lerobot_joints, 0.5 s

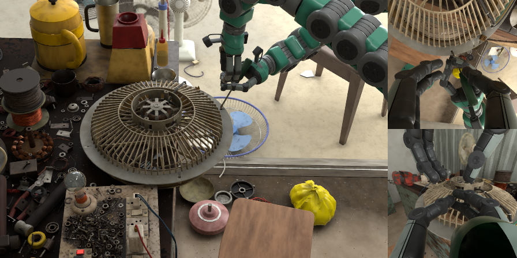R joints 30 19 -19 23 128 31 -63, 774 -59 155, 50 87 1, 87 -50 5, 0, tips 0 -4 143, 12 8 144, -12 3 146. L joints -28 22 5 2 -4 34 143, 776 -55 202, 7 -2 -100, 56 -83 5, 33, tips 0 25 145, 12 -24 146, -12 -25 147. Camera 435 1195 1163, 24 -70 -67, -94 -35 3
{"right_j1.pos": 30.4, "right_j2.pos": 19.2, "right_j3.pos": -19.2, "right_j4.pos": 23.3, "right_j5.pos": 128.2, "right_j6.pos": 31.0, "right_j7.pos": -63.3, "right_grip.pos": 0, "right_thumb_x.pos": 0.0, "right_thumb_y.pos": -4.1, "right_thumb_z.pos": 143.1, "right_index_x.pos": 11.5, "right_index_y.pos": 8.2, "right_index_z.pos": 144.3, "right_middle_x.pos": -11.5, "right_middle_y.pos": 3.1, "right_middle_z.pos": 145.6, "left_j1.pos": -28.0, "left_j2.pos": 22.1, "left_j3.pos": 4.7, "left_j4.pos": 1.9, "left_j5.pos": -4.3, "left_j6.pos": 33.9, "left_j7.pos": 142.6, "left_grip.pos": 26, "left_thumb_x.pos": 0.0, "left_thumb_y.pos": 25.4, "left_thumb_z.pos": 145.3, "left_index_x.pos": 11.5, "left_index_y.pos": -24.0, "left_index_z.pos": 146.2, "left_middle_x.pos": -11.5, "left_middle_y.pos": -24.7, "left_middle_z.pos": 146.5}

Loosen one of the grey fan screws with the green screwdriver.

{"right_j1.pos": 30.3, "right_j2.pos": 19.2, "right_j3.pos": -19.2, "right_j4.pos": 23.4, "right_j5.pos": 128.2, "right_j6.pos": 31.0, "right_j7.pos": -63.3, "right_grip.pos": 0, "right_thumb_x.pos": 0.0, "right_thumb_y.pos": 2.7, "right_thumb_z.pos": 140.1, "right_index_x.pos": 11.5, "right_index_y.pos": 5.3, "right_index_z.pos": 143.5, "right_middle_x.pos": -11.5, "right_middle_y.pos": -5.0, "right_middle_z.pos": 142.9, "left_j1.pos": -16.8, "left_j2.pos": 21.9, "left_j3.pos": -2.4, "left_j4.pos": 2.2, "left_j5.pos": 1.7, "left_j6.pos": 33.8, "left_j7.pos": 79.4, "left_grip.pos": 26, "left_thumb_x.pos": 0.0, "left_thumb_y.pos": 25.1, "left_thumb_z.pos": 145.3, "left_index_x.pos": 11.5, "left_index_y.pos": -23.4, "left_index_z.pos": 146.2, "left_middle_x.pos": -11.5, "left_middle_y.pos": -24.6, "left_middle_z.pos": 146.6}
